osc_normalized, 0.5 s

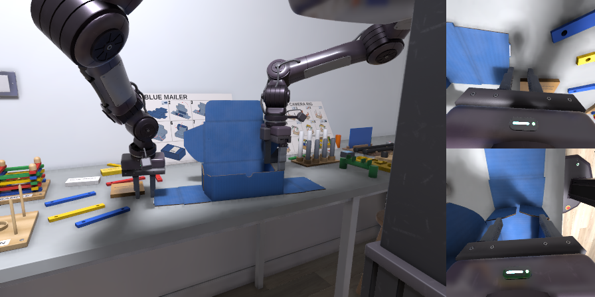R 418 -42 82, -1 0 -100, -100 0 1, 80. L 451 352 15, 25 0 -97, 5 100 1, 29. Base. Camera -315 375 302, 93 -31 -21, -32 -95 1

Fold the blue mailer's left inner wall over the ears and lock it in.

[0.000, 0.000, 0.000, 0.000, 0.000, 0.000, -0.49, -0.003, -0.030, 0.155, 0.000, 0.000, 0.000, 0.44, 0.000, 0.000, 0.000]
